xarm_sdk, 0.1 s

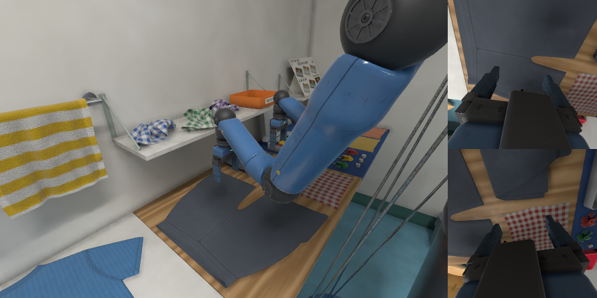R 529 -359 983, 4 0 -100, 0 -100 0, 94. L 532 37 983, 4 0 -100, 0 -100 0, 94. Base. Camera 40 558 1408, 63 -66 -41, -74 -67 -6
right.set_servo_cartesian([529.4, -359.4, 982.9, 179.9, -2.2, 0.0])
right.set_gripper_position(850)
left.set_servo_cartesian([532.2, 37.1, 983.4, 179.9, -2.1, -0.1])
left.set_gripper_position(850)
base.move(0.0, 0.0, 0.0)

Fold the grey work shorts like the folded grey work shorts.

right.set_servo_cartesian([533.5, -358.1, 986.4, 180.2, -7.1, 0.0])
left.set_servo_cartesian([536.6, 55.3, 986.0, 180.2, -7.0, -0.1])
left.set_gripper_position(760)
base.move(-0.2, -0.2, 0.0)
